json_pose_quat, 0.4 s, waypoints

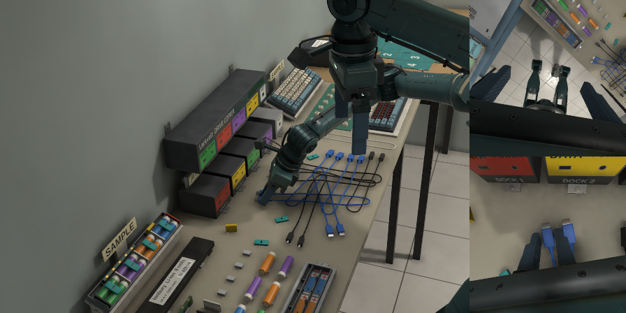R 565 -358 15, 49 -10 -87, -20 -98 0, 23. L 454 102 466, 0 0 -100, 0 -100 0, 110. Base. Camera 650 893 915, -1 -85 -52, -100 6 -7
{"right": {"position": [0.565, -0.358, 0.015], "rotation": [0.028, 0.961, -0.098, 0.257], "gripper": 0.023}, "left": {"position": [0.454, 0.102, 0.466], "rotation": [0.000, 1.000, 0.001, 0.001], "gripper": 0.110}, "base": [0.000, 0.000, 0.000]}

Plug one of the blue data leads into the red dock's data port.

{"right": {"position": [0.564, -0.357, 0.015], "rotation": [0.024, 0.961, -0.099, 0.255], "gripper": 0.000}}
